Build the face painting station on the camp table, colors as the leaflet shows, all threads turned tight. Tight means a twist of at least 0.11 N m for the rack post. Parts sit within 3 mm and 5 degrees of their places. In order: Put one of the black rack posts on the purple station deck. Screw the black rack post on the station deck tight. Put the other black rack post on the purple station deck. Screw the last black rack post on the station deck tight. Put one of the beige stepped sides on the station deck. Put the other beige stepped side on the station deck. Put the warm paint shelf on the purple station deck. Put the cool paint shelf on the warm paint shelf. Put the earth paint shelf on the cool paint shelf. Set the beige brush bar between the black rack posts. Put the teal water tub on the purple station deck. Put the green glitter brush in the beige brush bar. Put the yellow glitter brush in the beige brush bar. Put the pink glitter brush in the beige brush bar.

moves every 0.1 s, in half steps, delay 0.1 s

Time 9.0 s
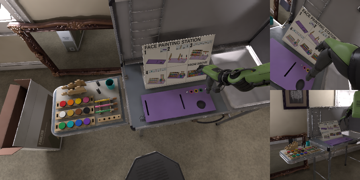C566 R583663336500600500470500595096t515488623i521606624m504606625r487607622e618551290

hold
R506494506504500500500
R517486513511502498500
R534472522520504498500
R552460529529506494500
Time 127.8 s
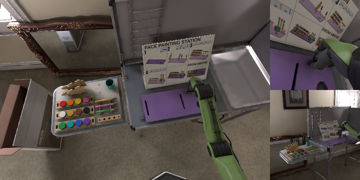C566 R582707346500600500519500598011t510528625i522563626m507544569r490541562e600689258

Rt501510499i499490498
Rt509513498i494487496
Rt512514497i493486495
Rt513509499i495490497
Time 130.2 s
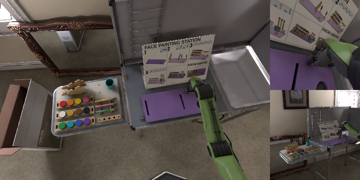C566 R582707346500600500519500598000t504536625i526555625m507544569r490541562e600689258

Rt513510498i496490496
Rt513511497i496489495
Rt514512496
Ri496489494
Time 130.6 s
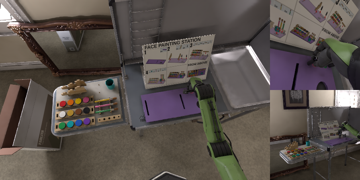C566 R582707346500600500519500598000t504535624i523555626m507544569r490541562e600689258

Rt516513496i496488495
Rt516514496
hold
Rt513498501i497504501
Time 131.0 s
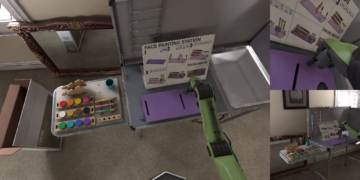C566 R582707346500600500519500598002t504533623i518557626m507544569r490541562e599689258

Rt513495501i497507500
Rt512495500i497508500
Rt501497499i501504499
Rt492500500i507501500
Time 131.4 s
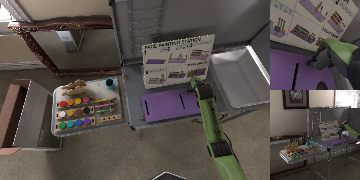C566 R582707346500600500519500598011t516528624i515564626m507544569r490541562e600689258

Rt487504500i512496500
Rt487507500i511494500
Rt494508500i506492500
Rt503510499i498490498
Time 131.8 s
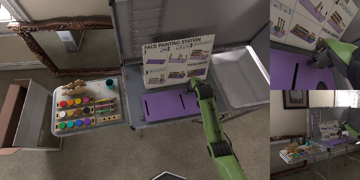C566 R582707346500600500519500598005t502532624i528560626m507544569r490541562e600689258

Rt510514498i493486496
Rt511514498i493486495
Rt513509499i495490497
Rt513509498i496490496
Rt514510497i496490495
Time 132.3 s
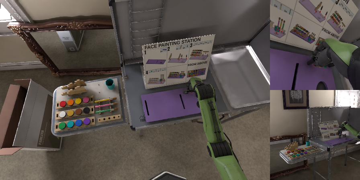C566 R582707346500600500519500598000t504536624i525555626m507544569r490541562e600689258

Ri495489495
Rt515512496
Ri496489495
Rt517513496i497488495
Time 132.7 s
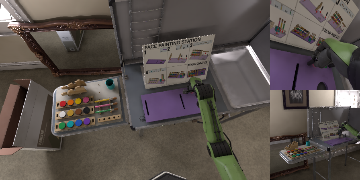C566 R582707346500600500519500598000t503535623i521556625m507544569r490541562e599689258

Rt517514496
hold
Rt514509498i499493497
Rt514499501i498503500
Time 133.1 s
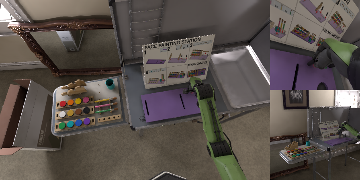C566 R582707347500600500519500598002t503533623i518556625m507544569r490541562e599689258

Rt514494501i497508500
hold
Rt505497500i499504500
hold
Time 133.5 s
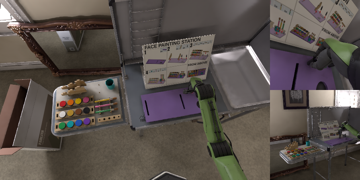C566 R582707346500600500519500598011t516528624i515563625m507544569r490541562e600689258

Rt499499500i500501500
Rt500501500
Rt499501500i500501500m500500502r500500502
Rm499500502r500499504
Ri500501500m499500502
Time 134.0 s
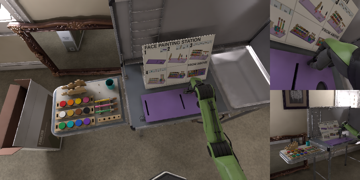C566 R582707346500600500519500598012t516527624i515565625m507544570r490541563e600689258

Rt500496500i500505500m500500502
Rm500500502
hold
Rm500499501
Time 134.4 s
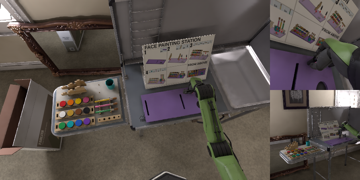C566 R582707346500600500519500598017t515525624i515569625m506544573r490540566e600689258

R500496500m500499501
R500488500
R502472499
R506452499
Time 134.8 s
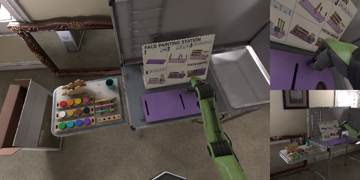C566 R582706346500600500519500598018t515524624i515570625m506543574r490540566e600689258

R525446499499504498500
R555456498499508494500
R583472495500512488500
R603484492501514486500
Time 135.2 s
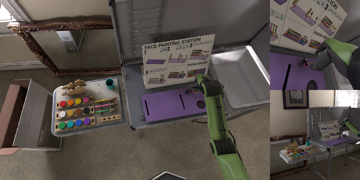C566 R590696346503600499523500597018t515524624i515570625m506543574r490540566e602684261

R611486487501516486500
R614484484500518484500
R612480480500518484500
R609478477500516484500
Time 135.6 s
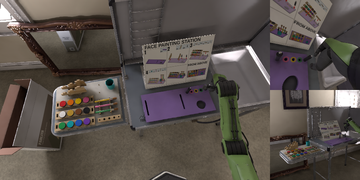C566 R613693343513599499534496594018t515524624i515570625m506543574r490540566e614684260

R610472474500516481500
R608470471500516481500
R604464468502516480500
R600460464502516480500
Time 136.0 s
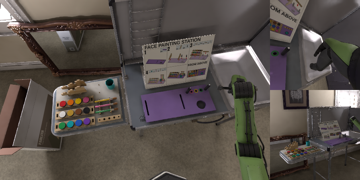C566 R636687338525597497544491589018t515524624i515570625m506543574r490540566e628681257

R598454461502516480500
R594450458500516481500
R590446456499516479500
R586442453501516478500
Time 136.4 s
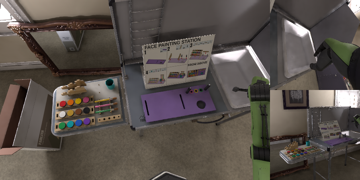C566 R656677330538592495552483584018t515524624i515570625m506543574r490540566e641677253

R582438451503516477500
R577434449503516477500
R572430448502516476500
R564426448502516476500
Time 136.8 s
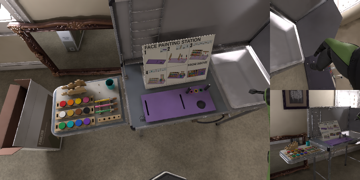C566 R673664320552585491558473577018t515524624i515570625m506543574r490540566e653669247

R551432453501514478500
R536448462500510484500
R519468477499506491500
R508486490500502496500
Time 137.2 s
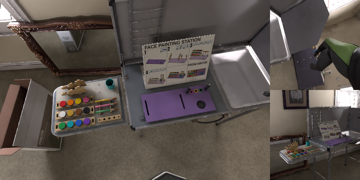C566 R683651311562578487560464572018t515524624i515570625m506543574r490540566e662661242

hold
hold
hold
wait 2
B503500506
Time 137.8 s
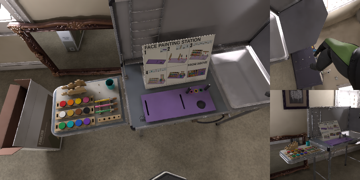C566 R683650311563577487559464572018t515524624i515570625m506543574r490540566e663659241

B508500515
B514500528
B519501539
R495500503 B524501550
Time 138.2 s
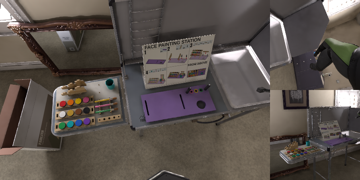C566 R673650319563577490556464575018t515524624i515570625m506543574r490540566e658659247

B529502558
R496500500 B533502566
B536502572
B539503577
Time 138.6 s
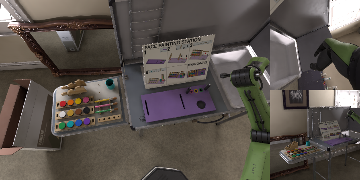C566 R635650345564577502542464583018t515524624i515570625m506543574r490540566e635659270

B541503581
B542503583
B541503582
R499498498 B540503582
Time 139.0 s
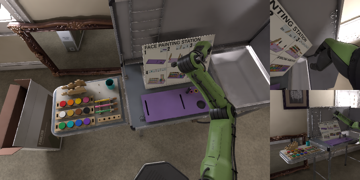C566 R579650369562577516521464591018t515524624i515570625m506543574r490540566e597660295

B539503579
B537503573
B534503567
B530502559
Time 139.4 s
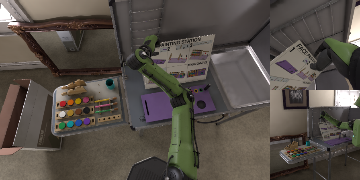C566 R521650378557577530500464593018t515524624i515570625m506543574r490540566e554660310

R503496498 B525502549
B520501539
B515501529
R503498501 B510501518
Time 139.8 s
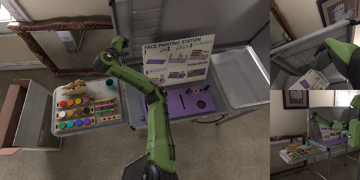C566 R485650378552577537488464592018t515524624i515570625m506543574r490540566e525659315

R503498501 B504501510
B500501511
R504498500 B499501524
R499500498 B500501542
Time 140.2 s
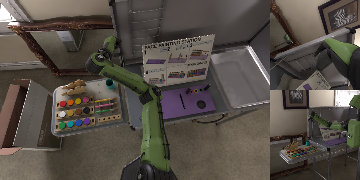C566 R478650377551577539485464592018t515524624i515570625m506543574r490540566e517659316

B500501556
B500501566
R499498498 B500501572
R501498497 B500501575
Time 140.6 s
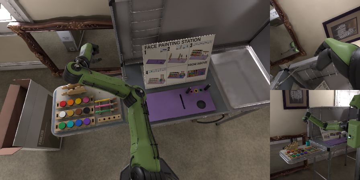C566 R447650367544577546470464588018t515524624i515570625m506543574r490540566e499660313

B499501574
B499501570
B500501561
B500501549
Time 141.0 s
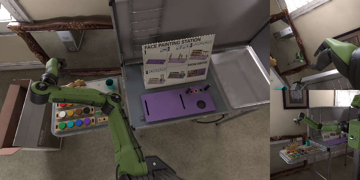C566 R411650346533577555452464580018t515524624i515570625m506543574r490540566e473660305

B499501534
R501498502 B499501519
R504498502
R502498503
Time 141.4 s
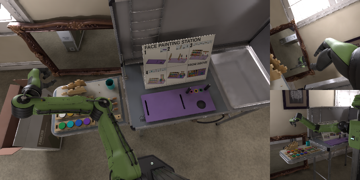C566 R398650336528577557446464576018t515524624i515570625m506543574r490540566e460660299

hold
hold
hold
hold
hold
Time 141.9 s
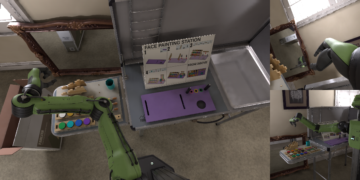C566 R398650337529577557446464576018t515524624i515570625m506543574r490540566e460659299

Ri500501500 B500500500
Rt500495501i500507501m500500505
Rt500484502i502518502m499503522
Rt500473501i506528500m498525543
Rt500473499i507526498m499557544
Rt500479497i506516497m501554526
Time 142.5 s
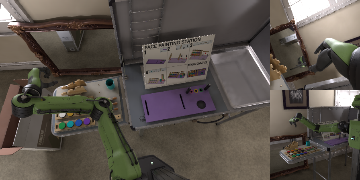C566 R398650337529577557446464576044t515509626i517588627m505547599r490540566e460659299

Ri503508498m502537507
Rm501515499
hold
R501502502t500505501i500492501m500495500
